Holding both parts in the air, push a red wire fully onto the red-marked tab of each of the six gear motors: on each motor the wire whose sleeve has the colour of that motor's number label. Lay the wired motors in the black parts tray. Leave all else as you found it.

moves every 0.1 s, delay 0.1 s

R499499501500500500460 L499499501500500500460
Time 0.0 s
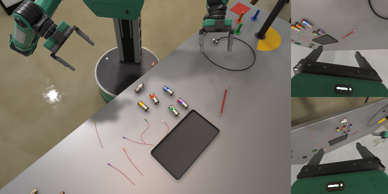C559 R438644384572565473557468576110e348676435 L572662406501565424600501502110e604598531

R500500502501499498460 L499499501500500500460
R503502503504498496460 L497499500500500500460
R505504504508496494460 L495500498500500500462
R508505505510494491460 L494501496500501499500
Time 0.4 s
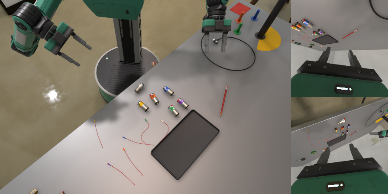C559 R438644384574563476555465576066e348677435 L572662406501566424600501502059e605598530

R509504506511493488471 L493501496
R508503506512493487500 L492500496500502499500
R507500505512494486500 L492500496501502499500
R507498504511495486500 L492501496501503498500
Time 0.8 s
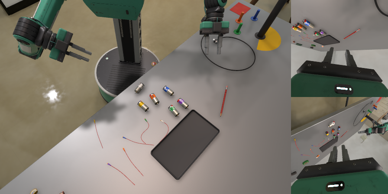C559 R442646386585553494540444573015e353684437 L569663404500566425600500500040e607600526

R505497503511495486500 L491501496501503498500
R504495502511495486500 L491500496501503498500
R503493500511496485500 L490500496500504497500
R503492499510497485500 L490500496500505496500
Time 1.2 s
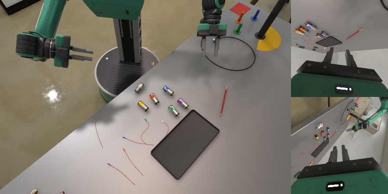C559 R445645387595530510518424562015e359691439 L565664401498567426600497495040e609601521

R501490498510498485500e519516505 L490501497501506496500
R499489497510498484500 L490501496502506496500
R498488495510498484500 L489500495502507496500
R496487493510499484500 L489500495502507496500
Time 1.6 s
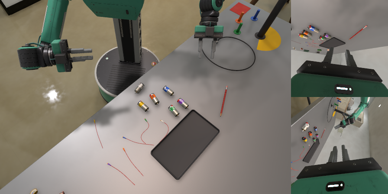C559 R445640385599504516496413549015e366698441 L561665399496569428598491485040e611602516

R495487492510500484500 L490500495502507495500
R494486490511500485500 L490500495502508495500
R493486488510500485500 L489500495502508495500
R492486487510501485500 L489500494502508495500
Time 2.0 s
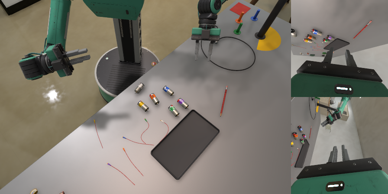C559 R444636381597482515477410537015e373703443 L557665397493571430596485475040e613603509

R490486485511502485500 L488500494502508495500
R489486484511502485500 L489500495502508495500
R488486483511502485500 L489500495502508495500
R487487481512502485500 L488499494502508495500
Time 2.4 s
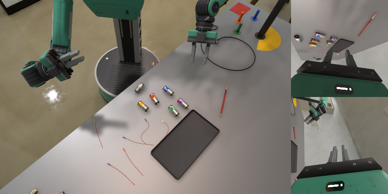C559 R440630374591458509458412523015e380706444 L552666394490574434591479463040e615606502

R486488479512502485500e520504500 L488500494502508495500
R486488479512502486500e519503499 L488500494502508495500
R486488479512503487500e516501499 L488499494502508495500
R484489477512503487500 L488499494502508495500
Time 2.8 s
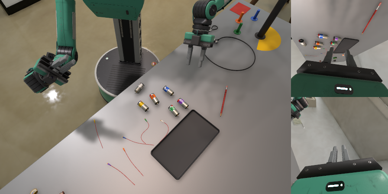C559 R433624363578437495438422507015e388708444 L547666390488578438582473450040e617612493

R484491476513503487500 L488500494502508495500
R484492475513503487500 L487500493502509494500
R485493475513502487500 L487500493502509494500
R485493474514502487500 L487500493502508494500
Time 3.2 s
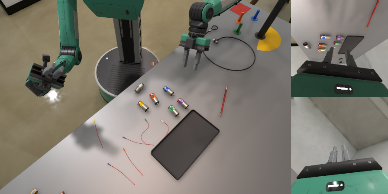C559 R426621352563426479423436496015e393708444 L541666387487581442572468439040e618622482

R485495474514502488500 L488500494502508495500
R485496473514503489500 L487500494502509495500
R485497473514503489500 L487499493502509494500
R486499473515502489500 L487500493502509494500
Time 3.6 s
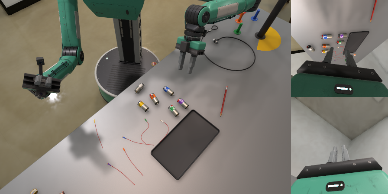C559 R420619339549422460413452487015e397707443 L536667383486584447561465429040e616640469

R488501473516501490500 L486500493502509494500
R489501474515501490500e503494494 L486500493502509494500
R490502474515502490500 L486500493503509494500
R493503474516502491500 L487500493503509494500
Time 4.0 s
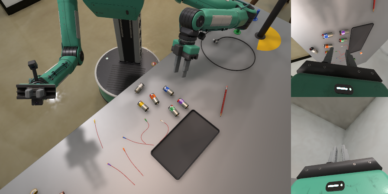C559 R415620326536427442407471479015e398704440 L530667380487587452547463420040e610654456

R493505475517501491500 L487500493502509493500
R495506476517501492500 L487500494502509493500
R497507477517501493500 L486500493502510494500
R499508478517500493500 L487501493503510494500
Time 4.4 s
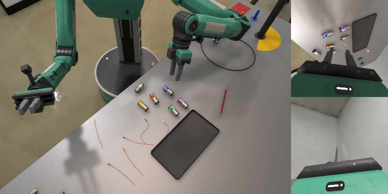C559 R413623315526440424404489475015e392701438 L525668376489590457531462413040e603660444

R501510480517500493500 L487501493503510494500
R501511482517500494500 L486501493502509494500
R503513483518500495500 L486501494502510493500e487494481
R504514484518500496500 L487500493503510493500e491487483
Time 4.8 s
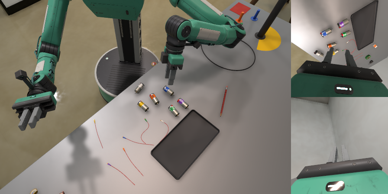C559 R414627305520459411403506475015e373690433 L519669373491592462513464408040e596662435

R507515487518500497500 L488500493503510494500e491486484
R509516489519500498500 L488502494502510494500e490488485
R510516492519500499500 L488502494502510493500e490487485
R510516495519499499500 L487501494503511493500e488490484
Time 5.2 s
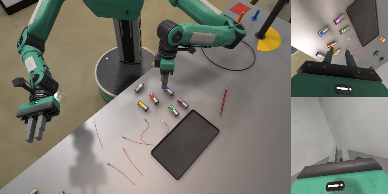C559 R417634299519481404404517478015e361673427 L514670370495594467497467406040e592656428

R510518498519499500500 L487501494503511493500e487491484
R511519500519499501500 L488502494503511494500e488490486
R513519502519499501500 L489502494503510494500e489487487
R514519505519499502500 L489503495502510493500e490485488
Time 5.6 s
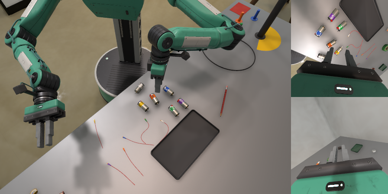C559 R423644297519512403404523484015e357659424 L508671366500596472476473407040e587651421

R513521508519499503500 L490503495502511493500e488489488
R511520510519499504500 L490503495503511494500e487491488
R511521513519499504500 L490504495503510493500e489489489
R510520515518499505500 L490503496502510493500e486489488
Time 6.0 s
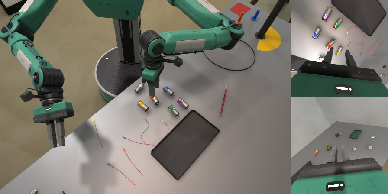C559 R429653301519540411403522489015e360650421 L504673363506597476458481411040e582645417

R509520516517498506500 L491503496502510494500e488489490
R509520518517498506500 L492504496503510494500e489488491
R508521520518498506500 L493504497503510494500e488489491
R507520521518498507500 L493505497502509494500
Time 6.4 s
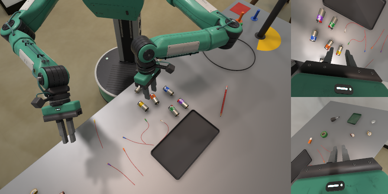C559 R433663308517564425402516492015e364645419 L501676361513597478443489418040e577640412

R506520522517497507500 L493505497502508495500
R505519523516496507500 L494505498502507496500
R504520524516496507500e514495495 L494505499501506496500
R503519525517496507500 L495506498501505496500
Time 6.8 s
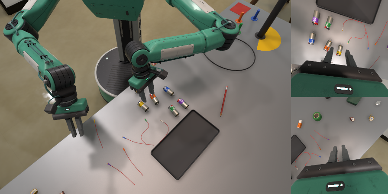C559 R436671316513580442401509490015e369643417 L498678359517596480434496425040e573638409

R504518525517495507500 L495506498501504497500
R503518525516495507500 L496507499501503498500
R502517526516495506500 L497507499
R503517527516494506500 L497507500
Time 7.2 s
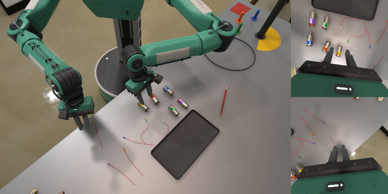C559 R438681328507594468401501483015e374642416 L497682358520596480429500429040e570639408

R503517526516493505500 L497507500
R503516525515493504500 L498508500
R501512520512495503500 L499506501
R501508514509496502500 L499503501
